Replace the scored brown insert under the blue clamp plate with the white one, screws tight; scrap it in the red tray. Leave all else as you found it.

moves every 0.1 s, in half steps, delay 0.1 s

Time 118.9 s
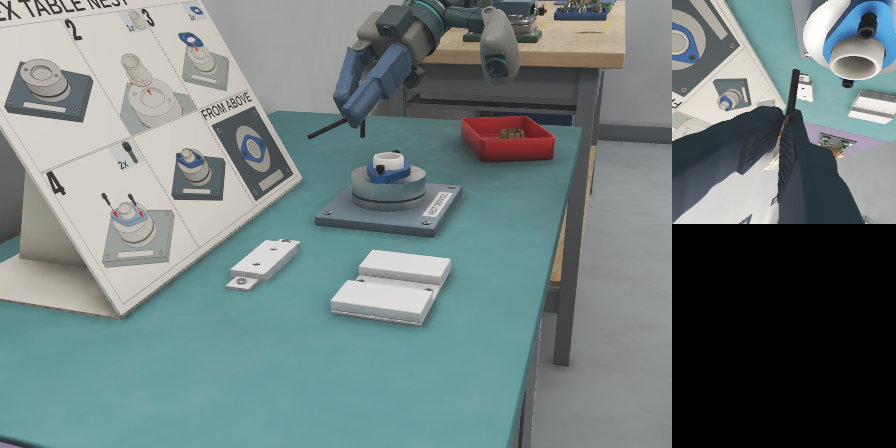C520 R505545460440554441571502430003e579428465

R512486450472548504500
R510498463479538503500
R508508477484528501500
R506514489491514501500
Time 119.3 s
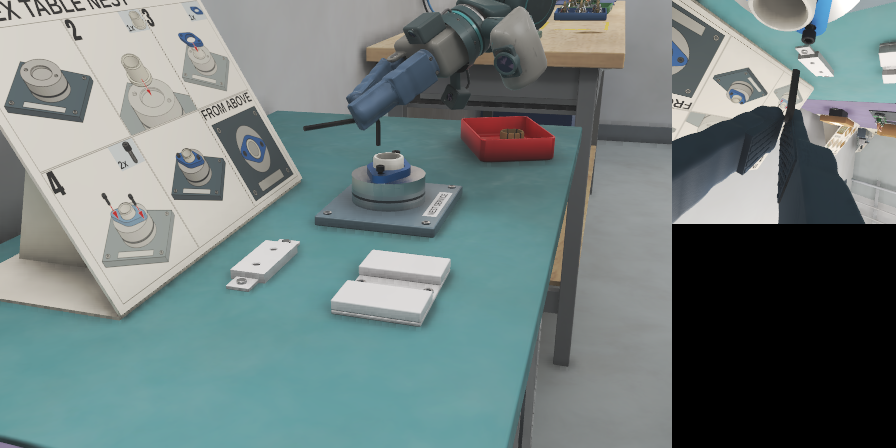C520 R507543451423544454546489412003e579424462

R503516495
hold
R502502498
hold
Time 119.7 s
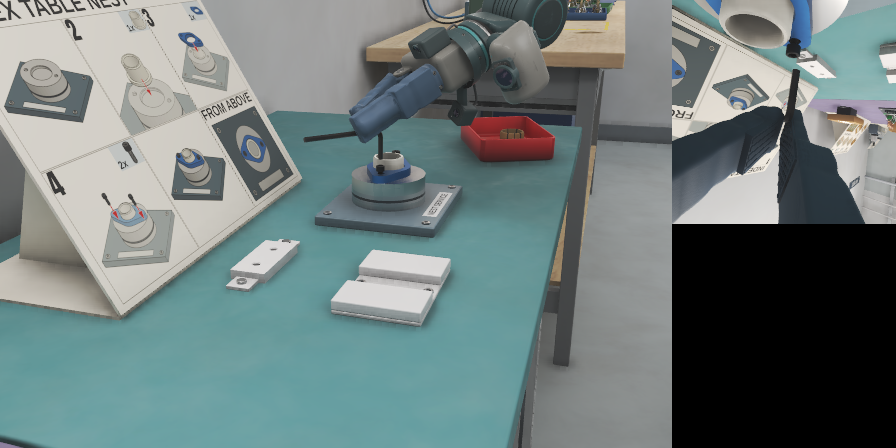C520 R507546450421543456542487410003e577427462

hold
hold
R500502502500502500500
R500504502502504500500
R498506502504504501500
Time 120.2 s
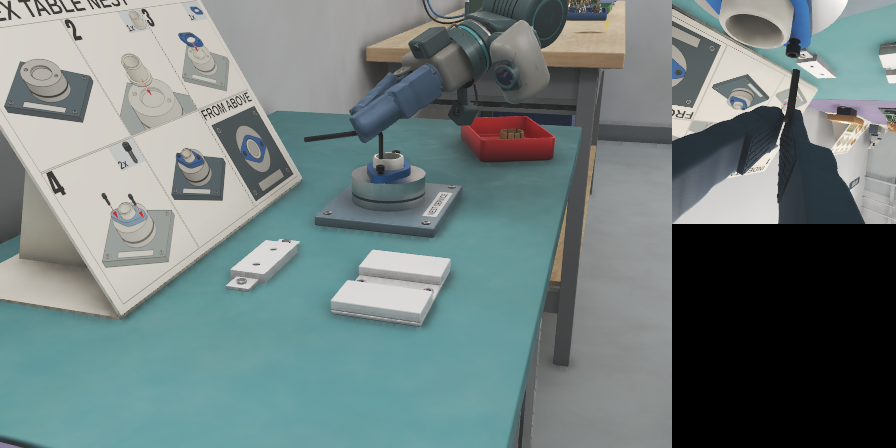C520 R507546450421543457542487410003e577427462

R500506502504504501500
hold
R502500500
hold
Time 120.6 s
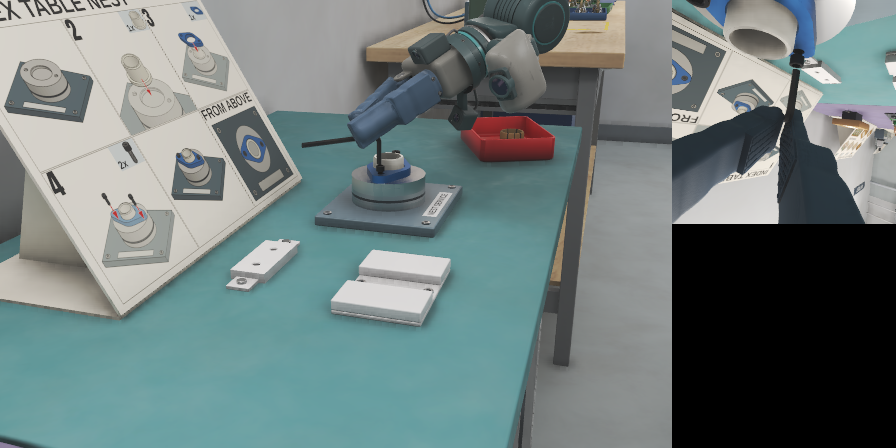C520 R507548451419543460540489409003e577428462

hold
R500498498
R500500498
R502502498
R502502500
R502502500
hold
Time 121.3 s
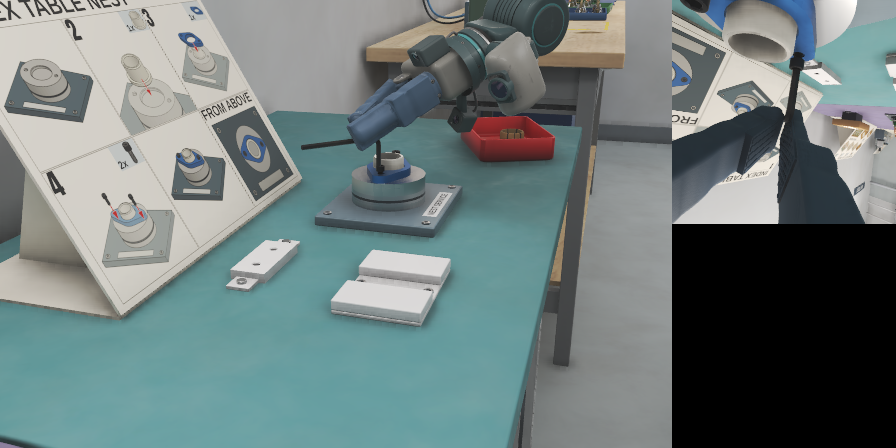C520 R506549451419543460540489409003e576428462

R502504498
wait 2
R502500498502500502500
R502496498
R504496499502500500500
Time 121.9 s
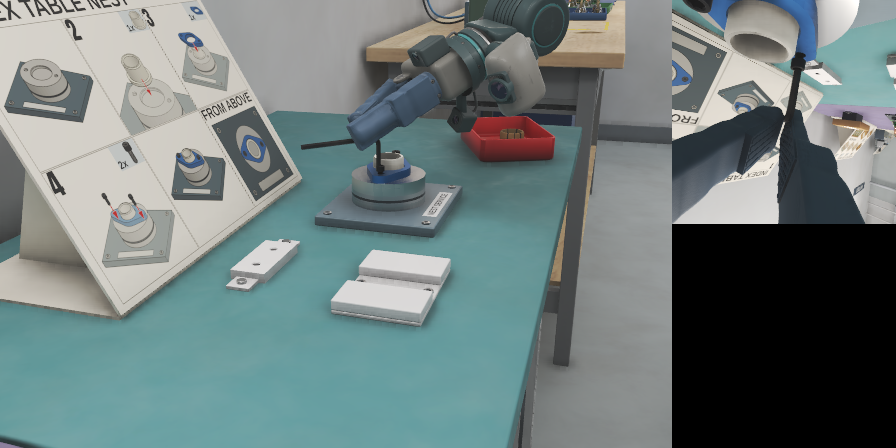C520 R506549451419543460540490409003e576428462

R506496501
hold
R502498500
R500500498
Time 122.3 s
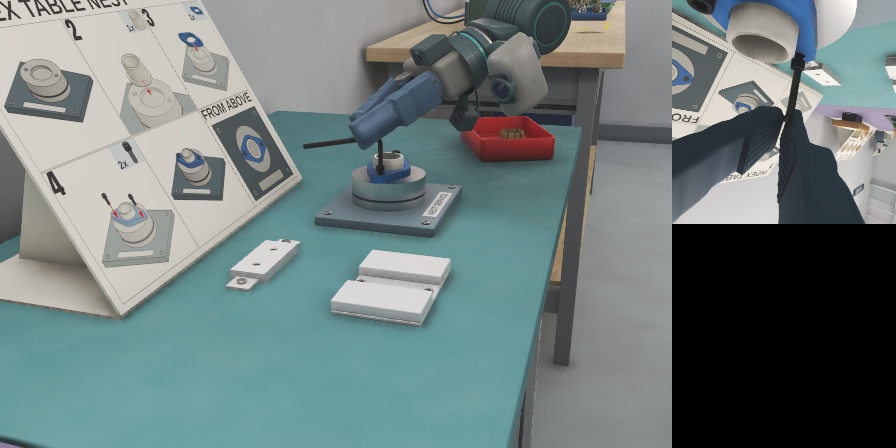C520 R507548451419544460540490409003e577428463

R502502498
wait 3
R500500498
R500502498
hold
R502504498
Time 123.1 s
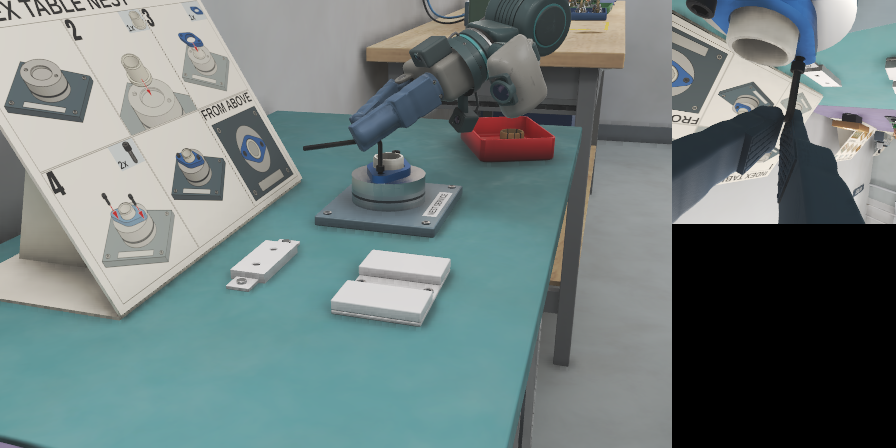C520 R507549451419544460540490409003e577428463

hold
R502500498500500502500
hold
hold
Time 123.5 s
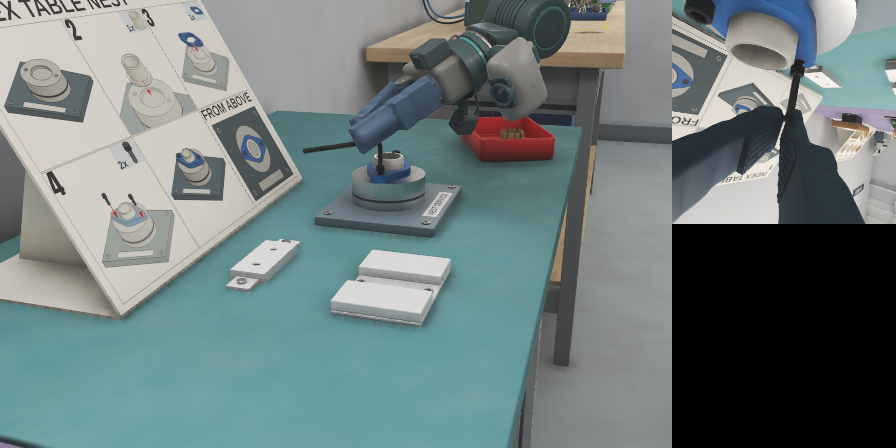C520 R507550451419543460540490409003e576429463

R502498498
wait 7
R502498498500500500510
hold
hold
hold
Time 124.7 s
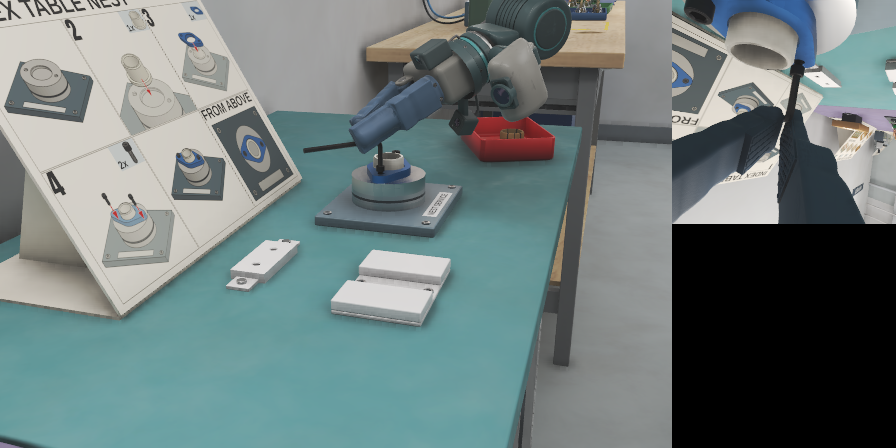C520 R507550451419543460540491409009e576429463

hold
R502496498
R503496495
R503490495
R501480494
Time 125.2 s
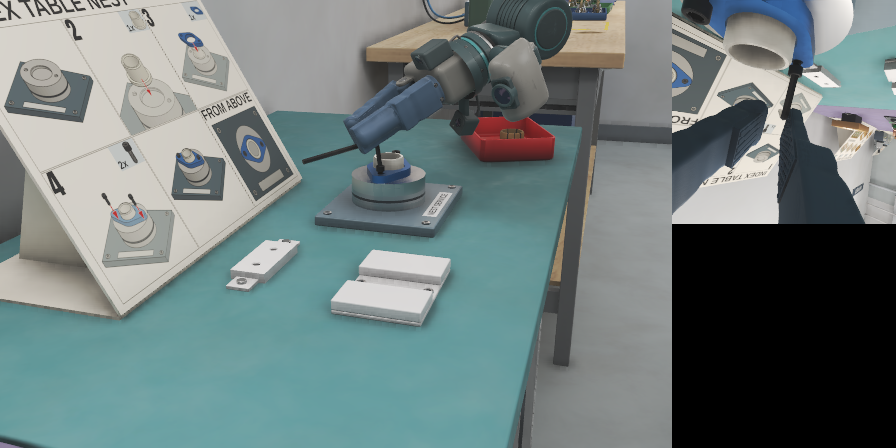C520 R507550451419543460540491409016e576429463

R500466498502504498500
R498458498505508495484
R492462500513518486500
R485474501521532478500
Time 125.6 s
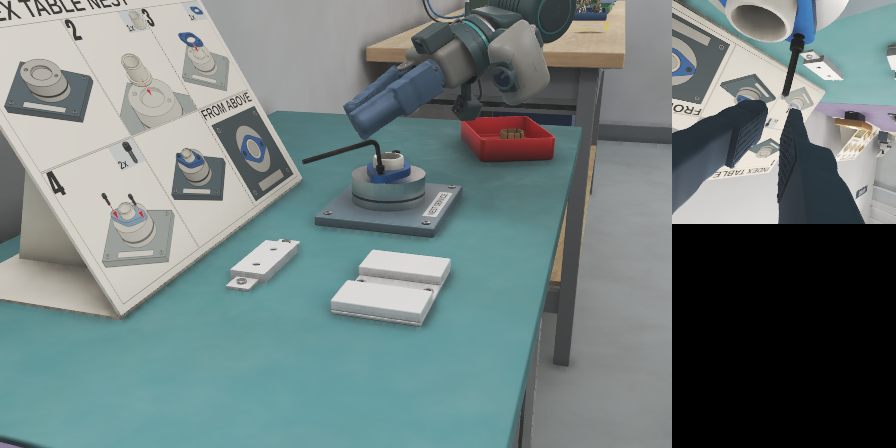C520 R507544451419545463537491408016e578423460

R487490503530540466500
R494504501536542455500
R499512496540528447500
R501514484539508438500
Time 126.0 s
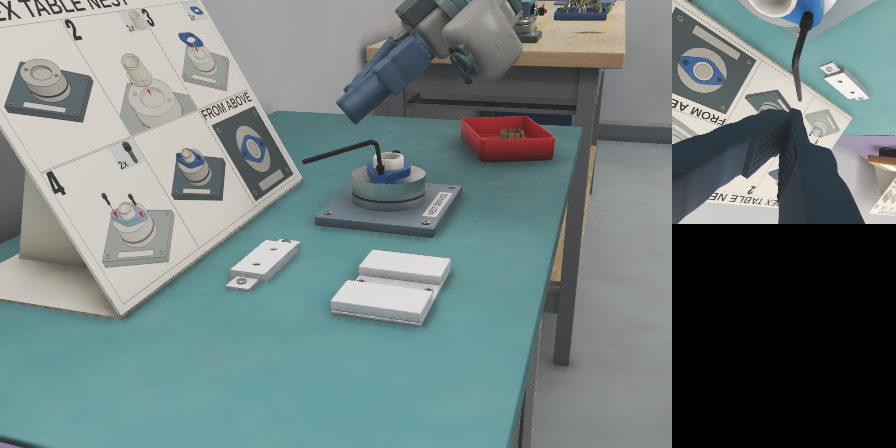C520 R504542452425566493513504401000e578409442

R501508484530496445500
R501502488518492461500
R504500493511492476500
R502498501509492484500
